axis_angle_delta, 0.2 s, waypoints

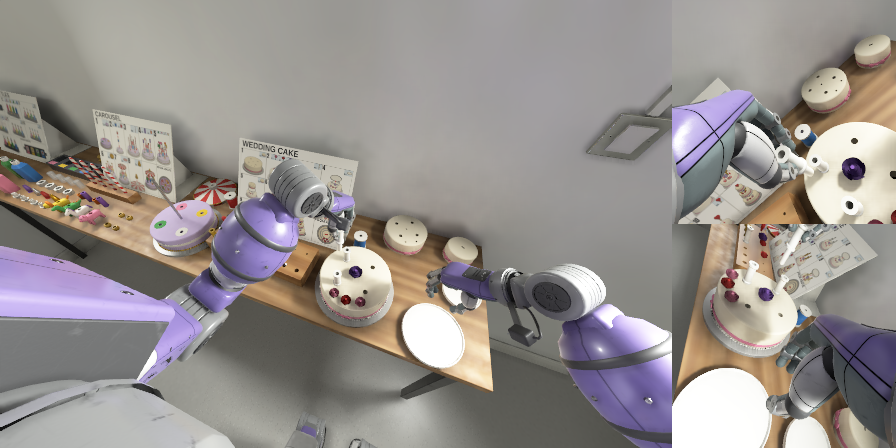R 385 -132 137, 0 0 -100, 50 86 0, 38, tips 15 21 124, 24 73 125, 6 73 125, -10 40 66. L 431 138 220, 0 0 -100, -98 20 0, 13, tips 15 -31 124, 23 -59 125, 6 -59 125, -10 -43 56. Base. Head 20 48. Camera 99 27 636, 63 23 -74, 34 -94 0

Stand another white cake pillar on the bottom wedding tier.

right position: 0.0 0.0 0.0; rotation: 0.94 -0.33 0.04 0.1; gripper: 3.8; thumb: 0.0 0.0 0.0; index: 0.0 0.0 0.0; middle: 0.0 0.0 0.0; ring: 0.0 0.0 0.0
left position: 1.0 -5.2 -0.8; rotation: -0.73 -0.59 -0.35 0.2; gripper: 0.0; thumb: 0.1 -1.1 -0.3; index: -0.1 0.6 -0.2; middle: 0.0 0.6 -0.3; ring: 0.0 0.1 0.1
base: 0.0 0.0 0.0
